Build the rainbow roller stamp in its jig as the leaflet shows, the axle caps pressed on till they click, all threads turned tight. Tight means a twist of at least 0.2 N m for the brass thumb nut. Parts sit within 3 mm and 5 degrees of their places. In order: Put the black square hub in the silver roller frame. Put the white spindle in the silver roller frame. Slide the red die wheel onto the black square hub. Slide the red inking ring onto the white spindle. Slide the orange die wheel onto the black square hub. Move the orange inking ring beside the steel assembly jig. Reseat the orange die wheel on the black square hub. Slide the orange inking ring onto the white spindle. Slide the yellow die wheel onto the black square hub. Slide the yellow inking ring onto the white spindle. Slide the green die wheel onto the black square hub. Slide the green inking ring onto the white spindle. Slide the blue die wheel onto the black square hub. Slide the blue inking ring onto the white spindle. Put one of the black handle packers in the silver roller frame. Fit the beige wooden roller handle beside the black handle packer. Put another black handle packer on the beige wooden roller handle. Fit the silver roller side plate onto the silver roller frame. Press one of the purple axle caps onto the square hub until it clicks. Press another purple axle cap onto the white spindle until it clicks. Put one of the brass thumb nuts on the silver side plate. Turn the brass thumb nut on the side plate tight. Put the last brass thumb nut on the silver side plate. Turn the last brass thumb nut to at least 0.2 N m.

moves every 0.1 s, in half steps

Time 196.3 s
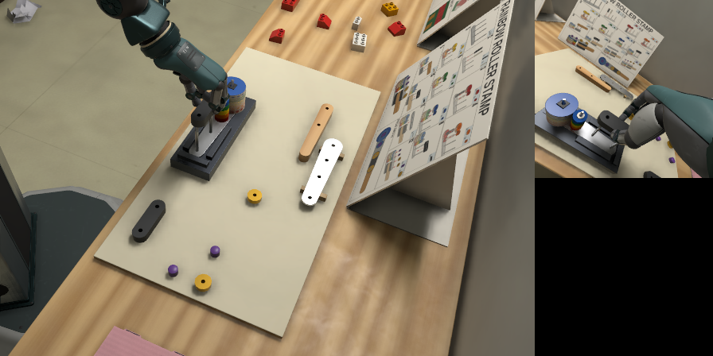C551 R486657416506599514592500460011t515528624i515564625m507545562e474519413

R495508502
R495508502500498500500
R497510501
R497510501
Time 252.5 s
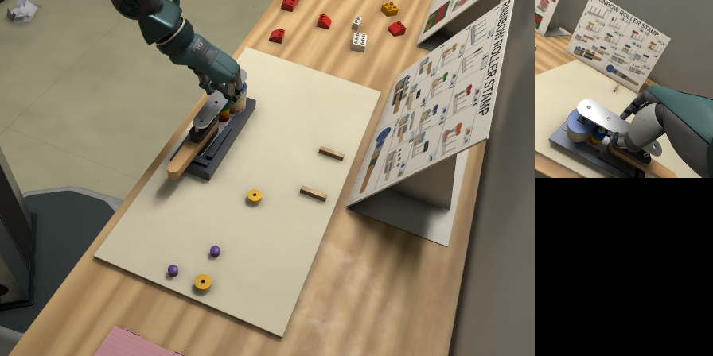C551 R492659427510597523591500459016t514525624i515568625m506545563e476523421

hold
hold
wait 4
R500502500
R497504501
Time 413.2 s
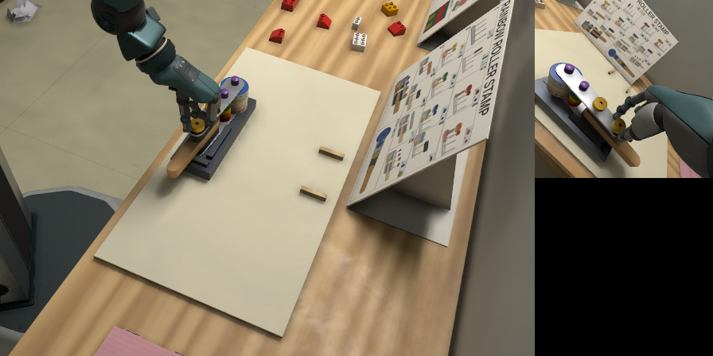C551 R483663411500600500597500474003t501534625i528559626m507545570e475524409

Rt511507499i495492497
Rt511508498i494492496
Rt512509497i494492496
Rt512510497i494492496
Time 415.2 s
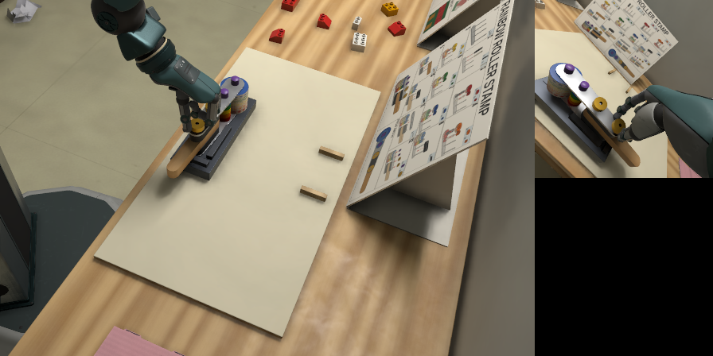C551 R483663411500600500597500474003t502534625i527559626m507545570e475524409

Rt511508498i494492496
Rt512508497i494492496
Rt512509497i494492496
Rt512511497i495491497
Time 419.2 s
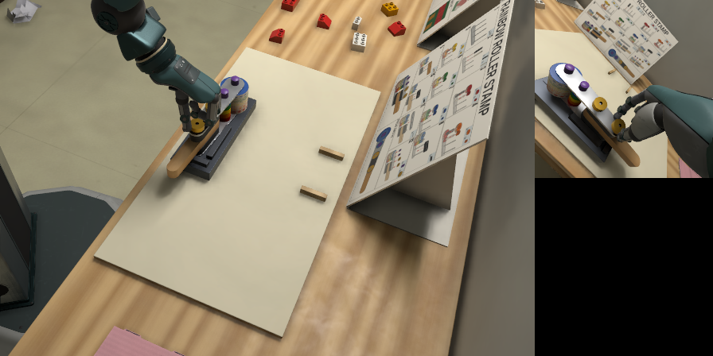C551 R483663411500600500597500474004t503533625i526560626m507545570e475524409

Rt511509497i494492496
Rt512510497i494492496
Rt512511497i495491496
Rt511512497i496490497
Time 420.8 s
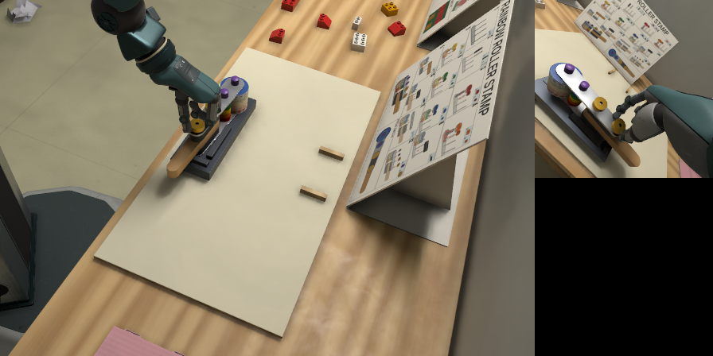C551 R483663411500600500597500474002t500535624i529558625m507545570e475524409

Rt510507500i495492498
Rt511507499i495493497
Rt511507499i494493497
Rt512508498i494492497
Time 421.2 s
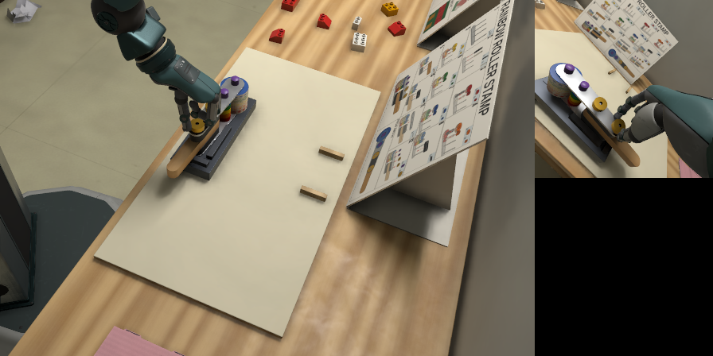C551 R483663411500600500597500474005t503533625i526560625m507545570e475524409

Rt512509497i494492496
Rt512510497i494491496
Rt512511497i495490497
Ri496489497
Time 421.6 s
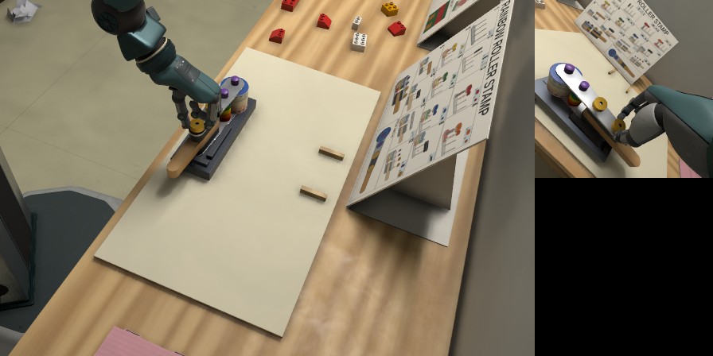C551 R483663411500600500597500474010t510529625i518564626m507545570e475524409

Rt508513497
Rt503499499i499502499
Rt502496499i500505499
Rt499497500i501504500
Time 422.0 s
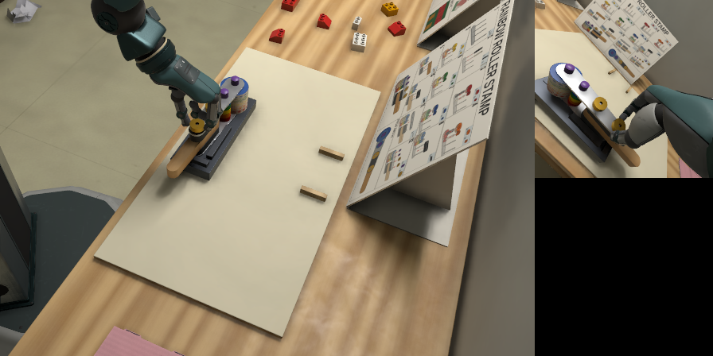C551 R483663411500600500597500474014t515526625i515567625m507545570e475524409

Rt493499500i506501500
Rt488503500i512497500
Rt486507500i514493500
Rt490508500i509493500
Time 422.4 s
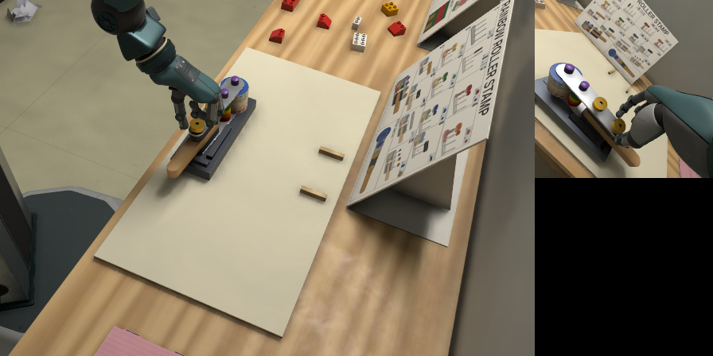C551 R483663411500600500597500474012t503528625i527566625m507545570e475524409

Rt499509499i502492499
Rt507511499i496490498
Rt510512499i494488497
Rt510507500i494492498
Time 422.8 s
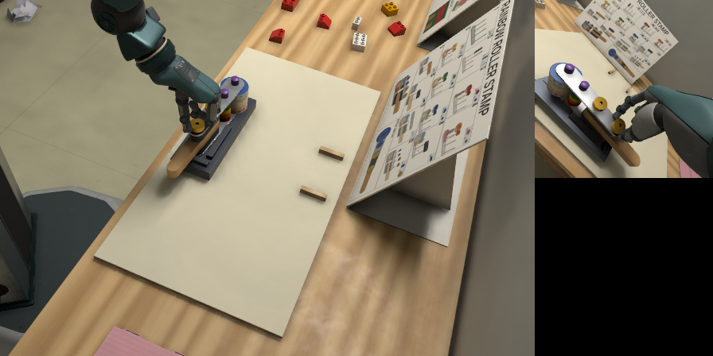C551 R483663411500600500597500474001t501535625i529558625m507545570e475524409

Rt510507499
Rt511507499i495493497
Rt511508498i494492496
Rt512509497i494492496
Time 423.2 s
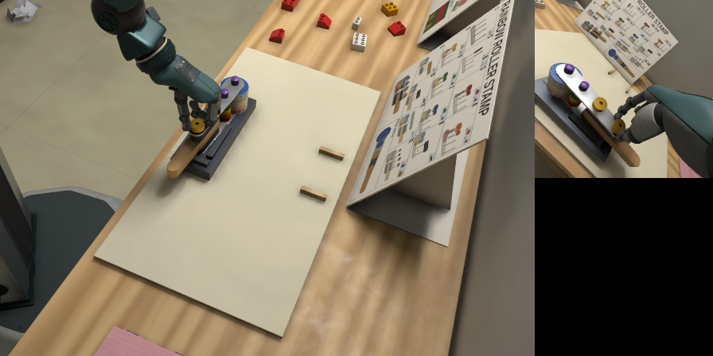C551 R483663411500600500597500474006t504532625i525561626m507545570e475524409

Rt512510497i494492496
Rt512511497i495491497
Ri496490497
R500500500t509513497
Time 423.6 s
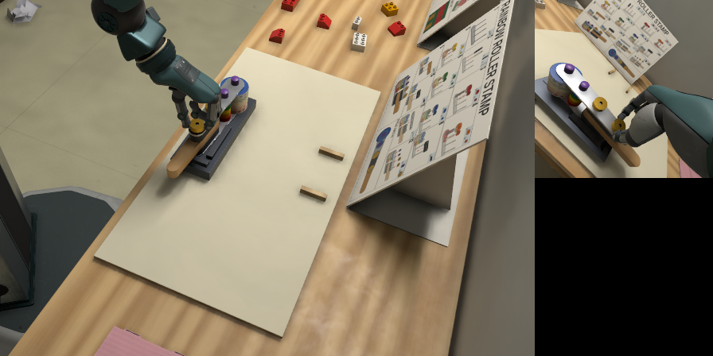C551 R483663411500600500597500474011t512529625i518564626m507545570e475525409

Rt503500500i497501500
Rt502496500i499504500
Rt501496499
Rt496498499i504502499
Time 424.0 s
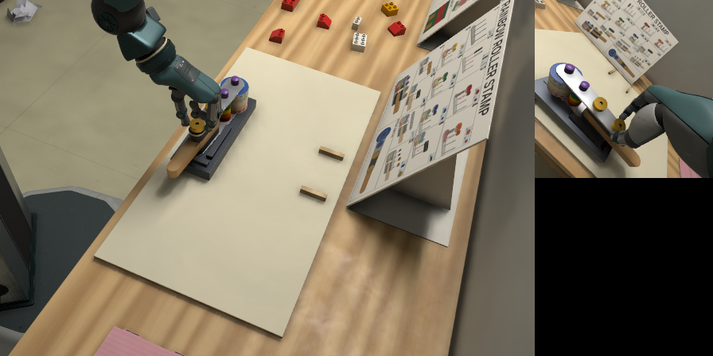C551 R483663411500600500597500474015t514526625i515568626m507545570e475525409

Rt490501500i510499500
Rt486505500i513495500
Rt488508500i512493500
Rt495509500i505493500
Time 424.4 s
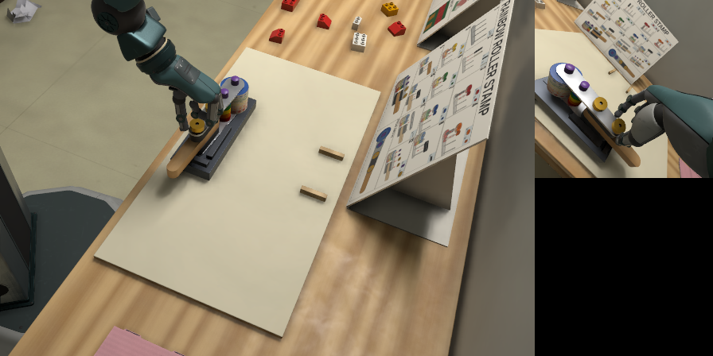C551 R483663411500600500597500474010t500529625i529564625m507545570e475525409

Rt504511499i498491498
Rt509512499i493488497
Rt511508500i494491498
Rt511507500i495492498
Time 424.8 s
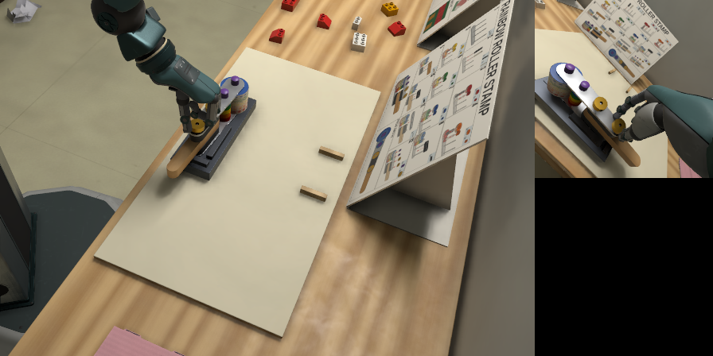C551 R483663411500600500597500474002t501535625i528559625m507545570e475525409

Rt511507499i495492497
Rt511508498i495492496
Rt512509497i494492496
Rt512510497i494492496
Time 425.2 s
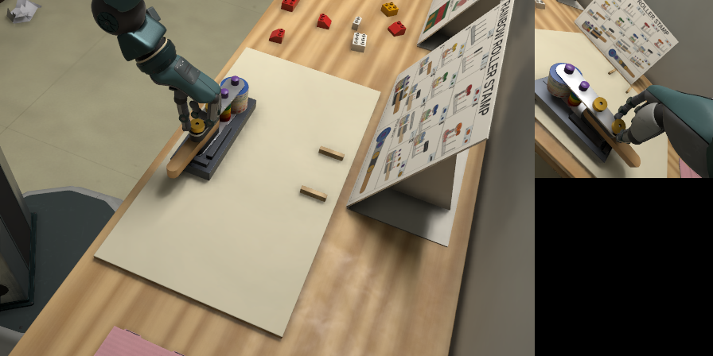C551 R483663411500600500597500474007t504531625i524561625m507545570e475525409

Rt512510497i494491497
Rt512511497i495490497
hold
Rt506500500i497501500
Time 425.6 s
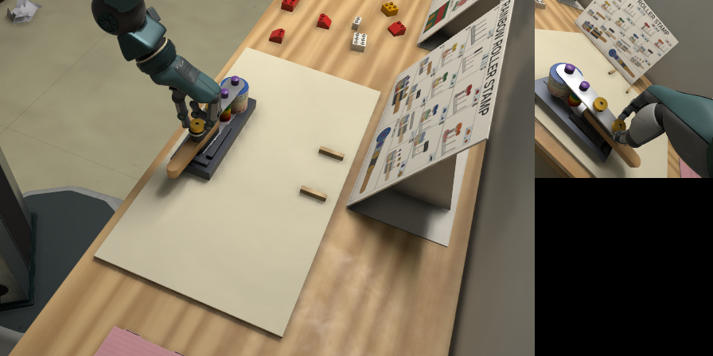C551 R483663411500600500597500474011t511529625i517564626m507545570e475525409

Rt504498500i498503500
Rt504496500i499505500
Rt500498499i502503499
Rt493500500i508501500
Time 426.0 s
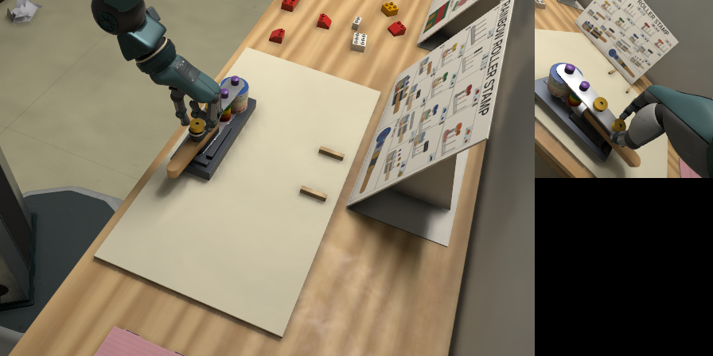C551 R483663411500600500597500474016t514525625i516568626m507545570e475525409

Rt487504500i513497500
Rt486507500i513493500
Rt492508500i508492500
Rt500510500i500491499
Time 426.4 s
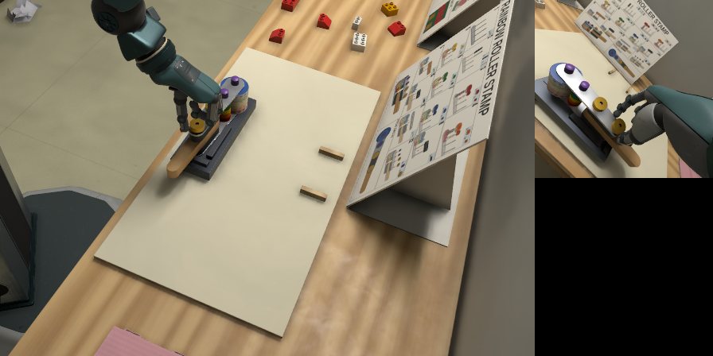C551 R483663411500600500597500474008t499530625i531562626m507545570e475525409

Rt507512499i494489497
Rt509512498i493489496
Rt510507499i495492497
Rt511507499
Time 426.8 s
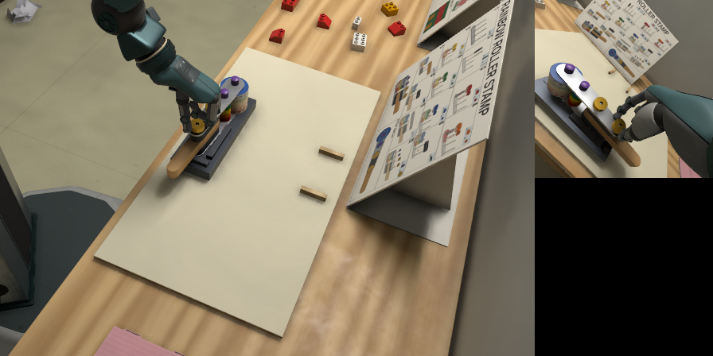C551 R483663411500600500597500474002t501534625i527559625m507545570e475525409

Rt511507499i495493497
Rt512508498i494493497
Rt513508498i494493497
Rt514509498i494492497
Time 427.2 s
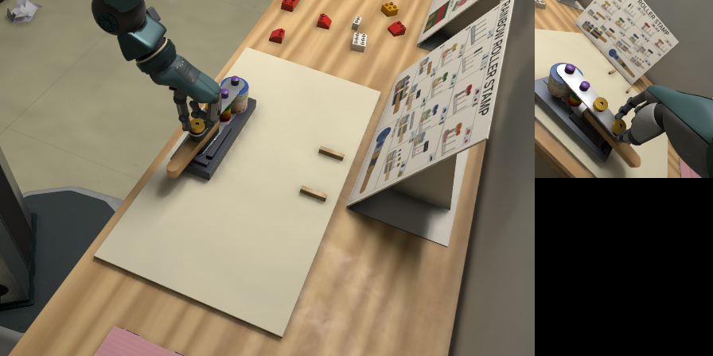C551 R483663411500600500597500474006t503532624i523561625m507545570e475525409

Rt514510497i495491496
Rt513511497i495491497
Rt512512497
Rt508510498i499492498
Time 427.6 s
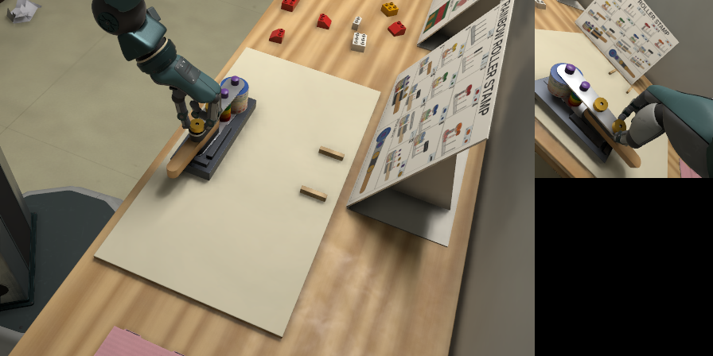C551 R483663411500600500597500475010t509529624i516564625m507545570e475525409

Rt506502499i499499499
Rt506496500i499505500
hold
hold
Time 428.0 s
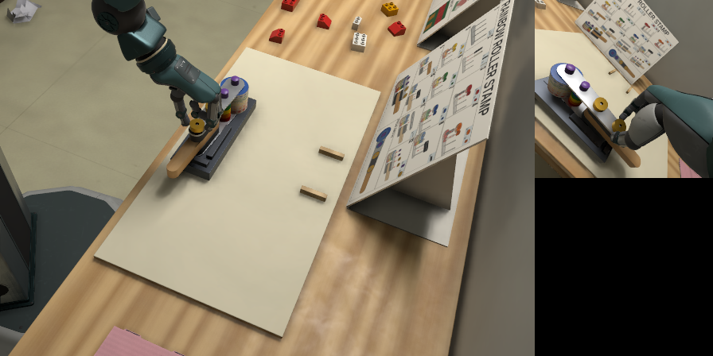C551 R483663411500600500597500474016t514525625i515568626m507545570e475525409

Rt501499500
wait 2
Rm500500502
Rm499500502
Rm499500502
R500500500500502500500t500501500i500499500m500500502
R500500500503506499500m500500502
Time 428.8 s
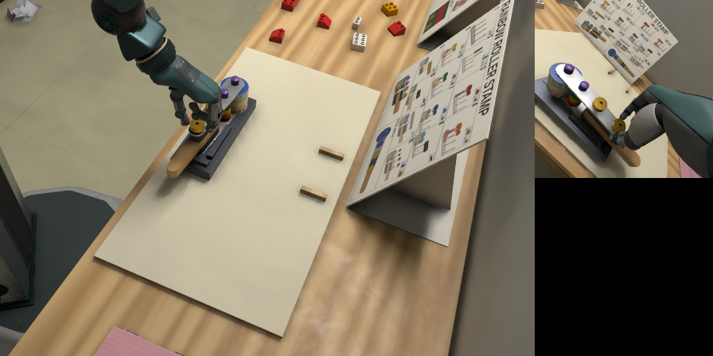C551 R483663411500600501596500473016t515525624i515569626m506544573e475525409

R501500498505510498500
R499500497508512497500m500499501
R499500497505510498500m500499501
hold
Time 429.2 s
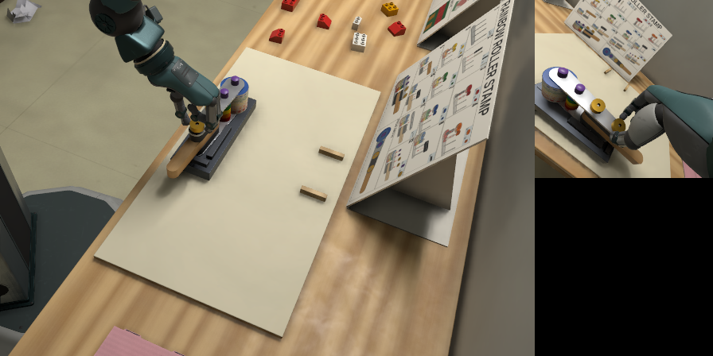C551 R483663411502600505594500467015t515525624i515568626m506544574e474525408

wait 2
Rt500505500i500494500
hold
Rt500501500i500494500
Rt500504499i500496499
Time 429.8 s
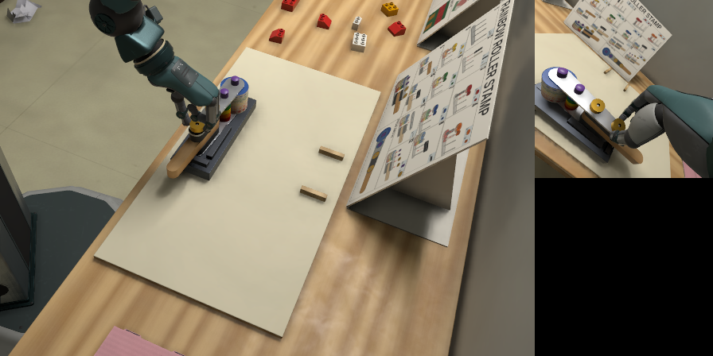C551 R483663411502600505594500467012t515527625i515565626m506543574e474525408

Rt501508498i501493498m500500498
Rt501512497i502489497m500500497
Rt501512497i502489497m500500497
Rt501512497i502488496m500500497
Rm500500497
Rm500500497
hold
Ri501489497m500500497
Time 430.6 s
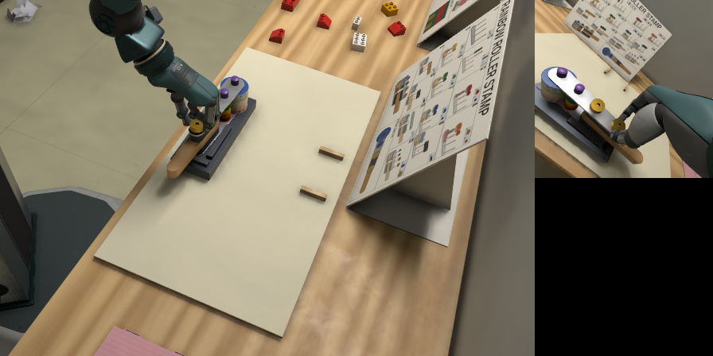C551 R483663411502600505594500467011t515528624i516564625m507544568e474525408

hold
Rt500512497m500500497
hold
Rm500501497
hold
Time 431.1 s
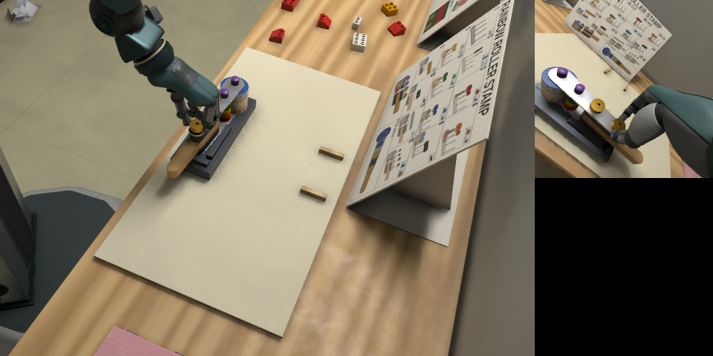C551 R483663411502600505594500467011t515528624i515564625m507544564e474525408

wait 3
Rt500507498i501493498m500500501
Rt500497500i500503500m500500502
Rt499495500i501505500m500500503
Rt494497500i506503500
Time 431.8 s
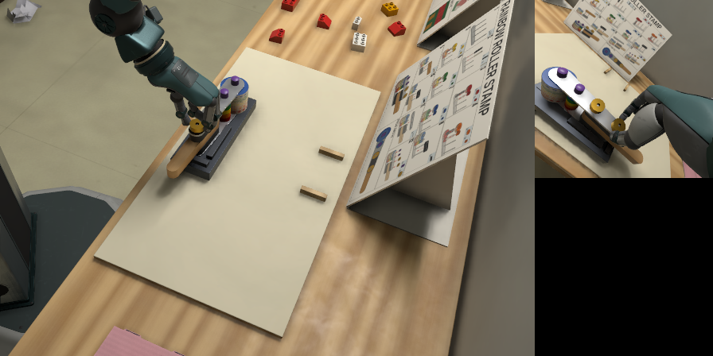C551 R483663411502600505594500467015t515525624i515567625m507545565e474525408

Rt488501500i511499500m500500502
Rt485506500i514494500m500500502
Rt489508500i510492500
Rt497509500i503492499m500500502
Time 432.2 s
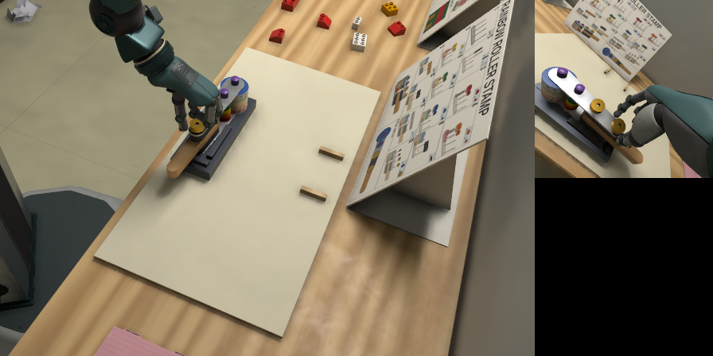C551 R483663411502600505594500467010t499529625i530563626m507545567e474525408

Rt505511499i496490498
Rt509512499i493489497
Rt510507500
Rt510506500i495492498
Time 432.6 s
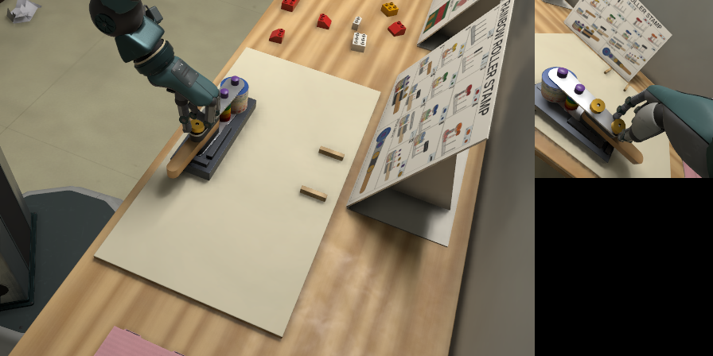C551 R483663411502600505594500467002t501534625i528559626m507545568e474525408

Rt511506499m500500501
Rt512506499i495492497
R500502500t513507498i494492496
Rt514507498i493492496
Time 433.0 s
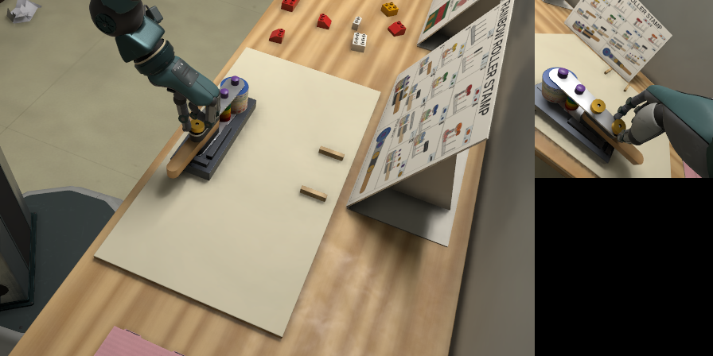C551 R483663411502600505594500467005t502533624i525560626m507545569e475525408

R498500499500502500500t515508498i493492497
Rt516509498
R498500499i497491497
Rt512497501i497502500
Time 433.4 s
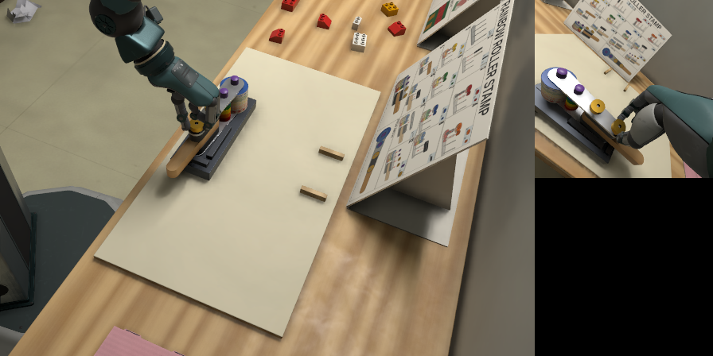C551 R483663411502600505594500467008t503530623i517562626m507545569e475525408

Rt512494501i498505500
Rt511494501i499506500
Rt500497500i503503500
Rt491501500i509500500
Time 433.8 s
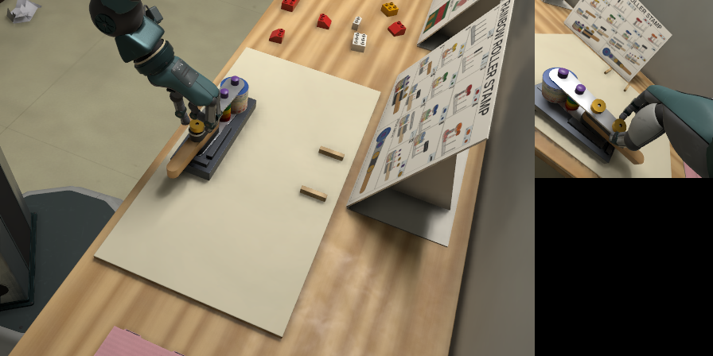C551 R483663411502600505594500466018t514524625i516568626m507545569e475525408

Rt486505500i513496500
Rt486508500i512493500
Rt493508500i506492499
Rt502510499i499491498
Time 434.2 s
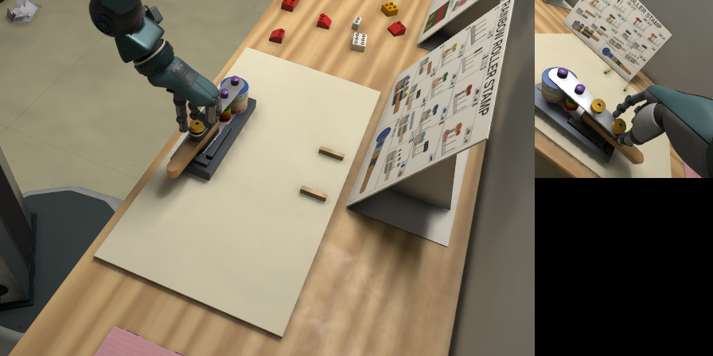C551 R483663411502600505594500466008t498530625i531562626m507545569e475525408

Rt508512499i494489497
Rt509511499i494489497
R500500500500500500500t510506500i495492498
Rt510506499
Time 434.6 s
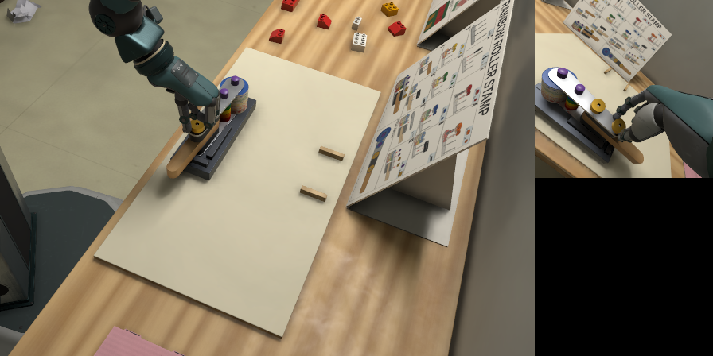C551 R483663411502600505594500466002t502534625i528558626m507545569e475525408

R500500500t511506499i494493497
Rt512507498i494493496
Rt513507498i493493496
Rt515508498i494492497
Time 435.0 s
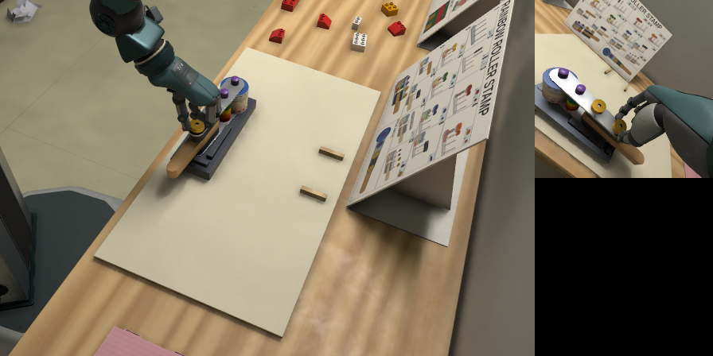C551 R483663411502600505594500467006t502532624i522561625m507545569e475525408

Rt515509498i494491497
Rt515510498
Ri497490497
Rt510506499i499494498
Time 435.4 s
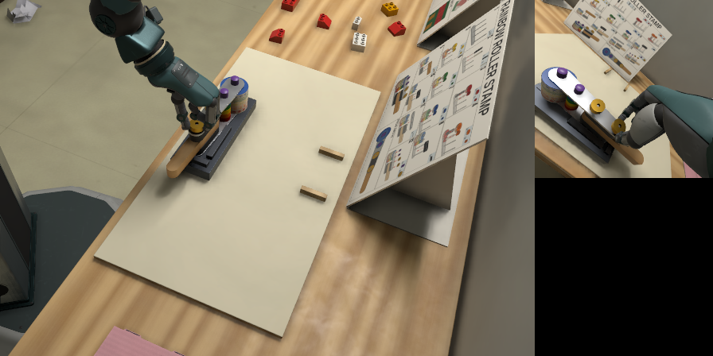C551 R483663411502600505594500467009t506529624i516563626m507545569e475525408

Rt509499500i499501499
Rt509494501i499506500
hold
Rt503497500
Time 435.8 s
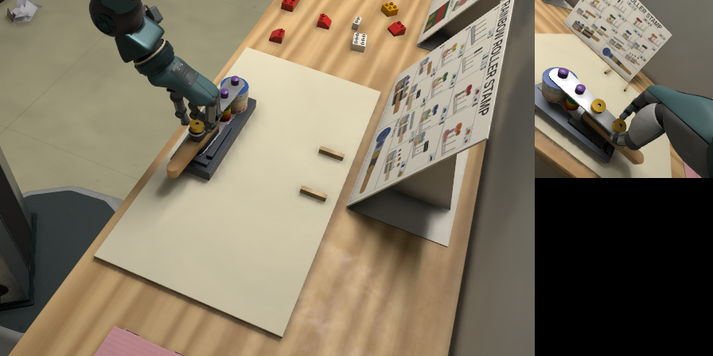C551 R483663411502600505594500466017t514524625i515568625m507545569e475525408

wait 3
Ri500501500m500500502
hold
Rm499500502
R500500500503504499500t500501500i500499500m499500502
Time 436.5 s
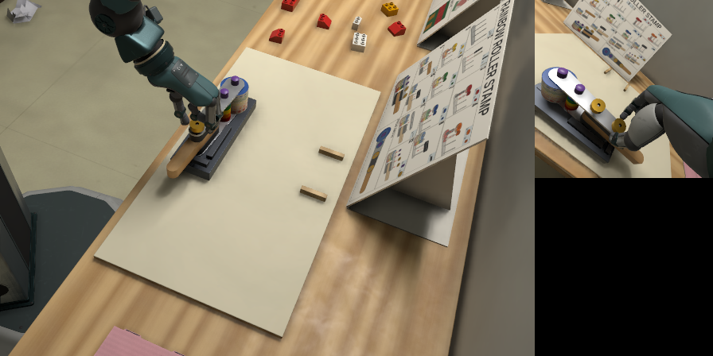C551 R483663411502600506594500466019t515523624i515570626m506545572e475525408

R500500500507512499500i500499500
R499500497510516496500m500500502
R499500497510518496500
R499500497508514497500m500499501
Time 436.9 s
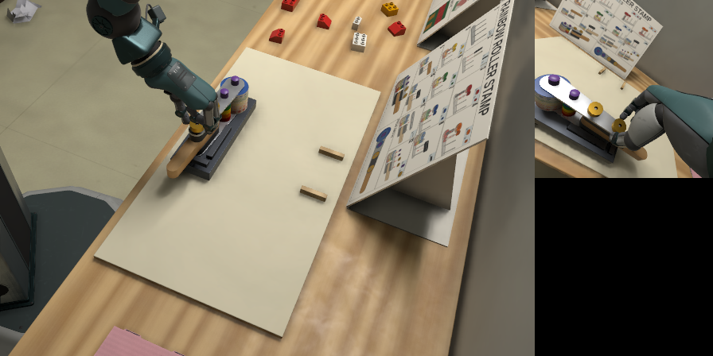C551 R483663411506599512590500456017t515524624i515569626m506544573e474526407

Rm500499501
R500500500501502498500
hold
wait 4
Rt500505500i500494500
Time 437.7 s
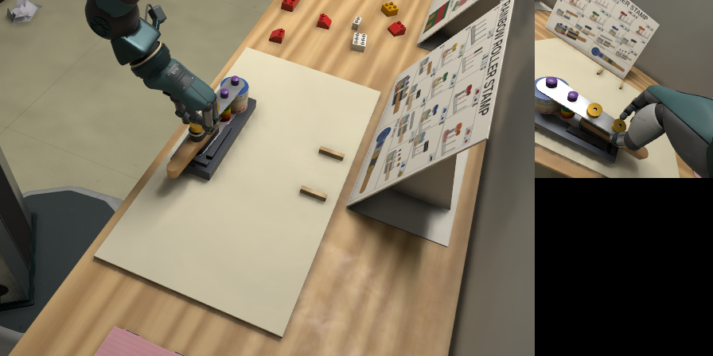C551 R483663411507599513589500454017t515524624i515569626m506543574e475527407

hold
Rt500505500i500494500
Rt500502499i500497499
Rt501506498i501494498m500500499
Rt501510497i502490497m500500497
Rt501511497i502489497
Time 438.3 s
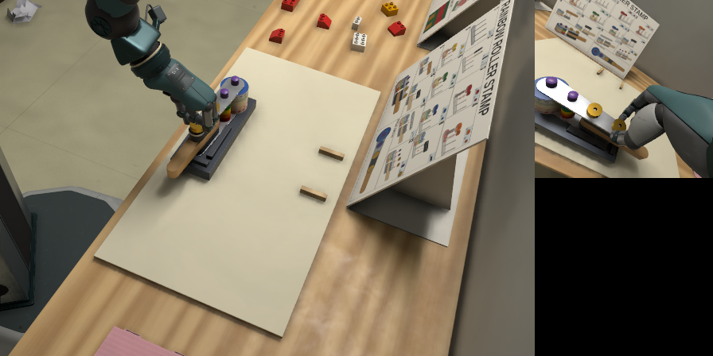C551 R483663411507599513589500454012t515527624i516564625m506543572e474527407

Rm500500497
Rm500500497
Rm500500497
hold
Ri501490497m500500497
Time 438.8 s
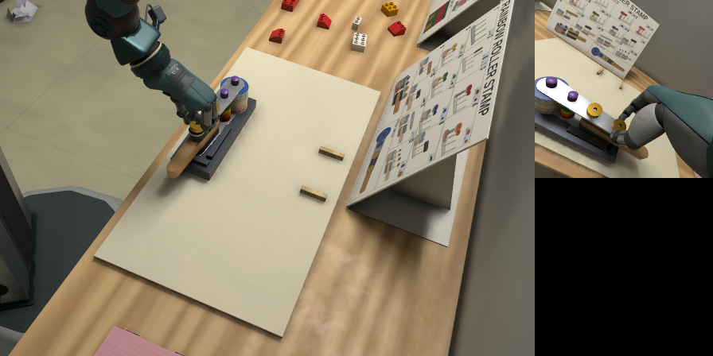C551 R483663411507599513589500454011t516527624i516564625m506544568e475527407

hold
Rm500500497
hold
Rm500500497
hold
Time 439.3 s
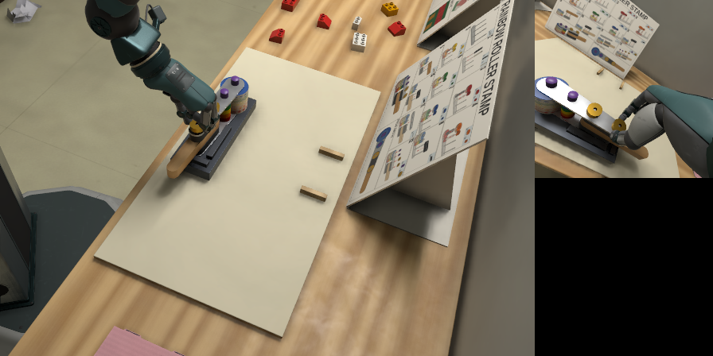C551 R483663411507599513589500454011t515527624i516564625m506544564e475527407

hold
Rm500501499
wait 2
Rt501505499i501495499m500499502
Rt500496500i500504500m500499503
Rt498495500i501505500
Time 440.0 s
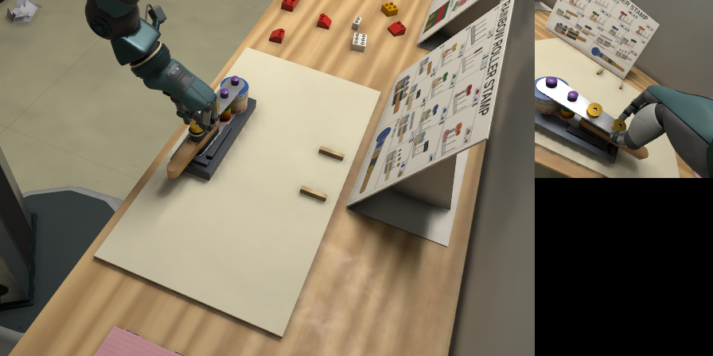C551 R483663411507599513589500454013t516526624i516565625m506544564e475527407

Rt493498500i507503500m500500502
Rt487502500i512498500m500500502
Rt485507500i514493500m500500502
Rt490508500i509492500m500500502
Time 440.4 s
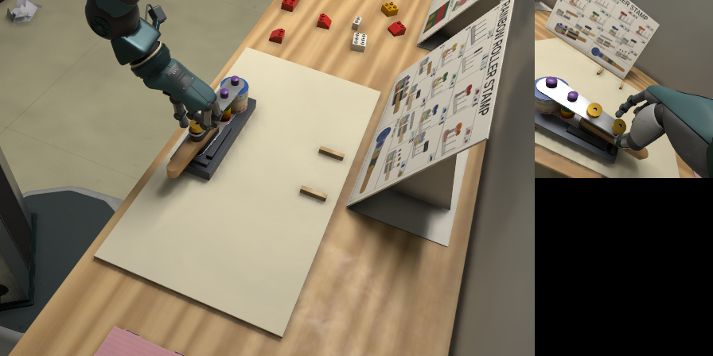C551 R483663411507599513589500454013t503526624i528565626m506543567e475527407

Rt499509500i502491499
Rt506511499i495489497m500500501
Rt509512499i493488497m500500501
Rt510507500i495493498
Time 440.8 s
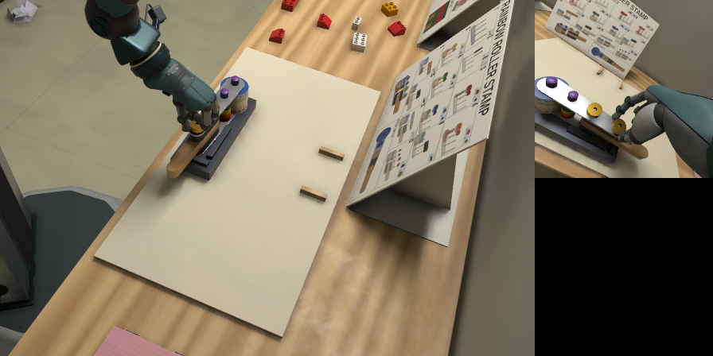C551 R483663411507599513589500454002t501533624i529557625m506543569e474527407

Rt510507499i495493497m500500501
R500500500t511507499i495493497
Rt512507498i494493497
Rt513507498i493493497
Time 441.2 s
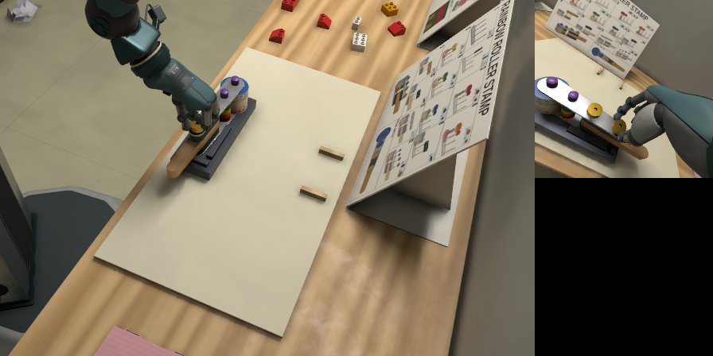C551 R483663411507599513589500454004t502532624i526559625m506543569e475527407

Rt515507497i493493496
Rt515509497i493492496
Rt515510498i494491497
Rt516511498
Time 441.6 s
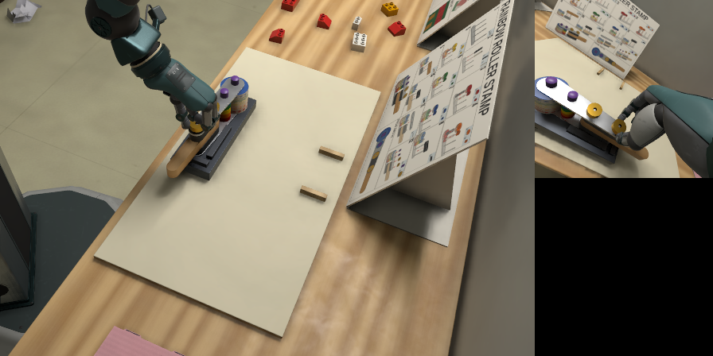C551 R483663411507599513589500454008t505529623i516563625m506543569e475527407

Rt512497501i497502500
Rt512494501i499505500m500500501
Rt507495500i499505500
Rt498497500i504503500
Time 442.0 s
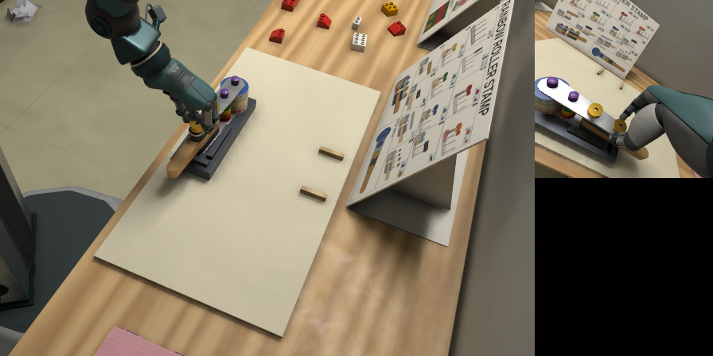C551 R483663411507599513589500454017t516524624i515568626m506543570e475527407

Rt489501500i511499500
Rt484505500i515495500
Rt486508500i513493500
Rt494509500i505492499
